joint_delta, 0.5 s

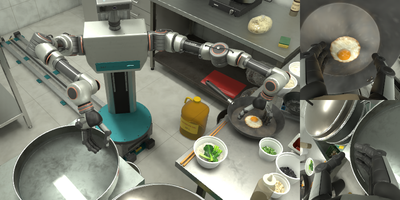R joints 127 15 -127 77 108 -38 163, 810 -83 186, 62 29 -73, -9 -90 -43, 24, tips 0 -22 145, 23 20 147, 0 20 147, -23 20 147. L joints 105 51 -123 18 -60 99 -130, 603 657 33, -2 -17 -99, -9 -98 17, 118, tips 0 68 145, 23 -67 146, 0 -67 146, -23 -67 146. Torso joints 460. Base. Camera 1551 25 1139, -71 8 -69, 11 99 0

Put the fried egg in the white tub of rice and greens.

R499500500499500500499501t500500500i500500500m500500500r500500500 L520529520583509500576499t500500500i500500500m500500500r500500500 B500500500
